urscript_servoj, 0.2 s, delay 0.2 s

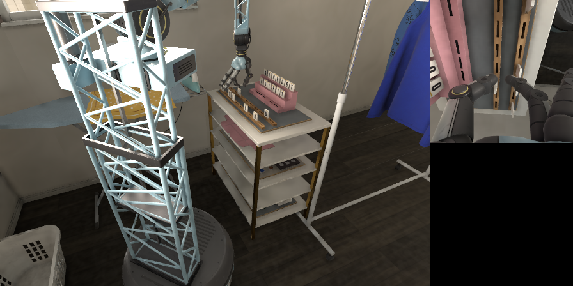R joints 19 66 21 86 -38 34 -114, 797 -68 125, 2 -2 -100, -73 68 -3, 15, tips 0 -20 176, 30 125 157, 0 18 178, -30 125 157. Torso joints 756. Base. Camera -605 -570 709, 73 37 -57, 43 -90 -4
servoj([0.3304, 1.1525, 0.3657, 1.5060, -0.6638, 0.5907, -1.9951])
rq_move(229)
set_thumb([0.000, -0.020, 0.176])
set_index([0.030, 0.125, 0.157])
set_middle([0.000, 0.018, 0.178])
set_ring([-0.030, 0.125, 0.157])
set_torso([0.756])
set_base([0.000, 0.000, 0.0000])

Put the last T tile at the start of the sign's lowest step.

servoj([0.2298, 1.2119, 0.3743, 1.4480, -0.6442, 0.6053, -1.9274])
